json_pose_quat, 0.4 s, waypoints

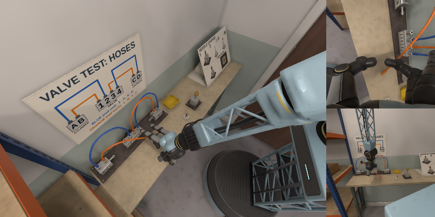R 707 175 125, 49 3 -87, 74 -54 40, 18, tips 0 -22 158, 30 124 157, 0 20 160, -30 125 157. Camera 624 401 831, 16 -55 -82, -96 -30 1
{"arm": {"position": [0.707, 0.175, 0.125], "rotation": [0.109, 0.847, 0.467, 0.230], "gripper": 0.018, "thumb": [0.000, -0.022, 0.158], "index": [0.030, 0.124, 0.157], "middle": [0.000, 0.020, 0.160], "ring": [-0.030, 0.125, 0.157]}}

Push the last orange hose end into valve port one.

{"arm": {"position": [0.712, 0.057, 0.061], "rotation": [-0.011, 0.891, 0.322, 0.320], "gripper": 0.019, "ring": [-0.030, 0.124, 0.157]}}
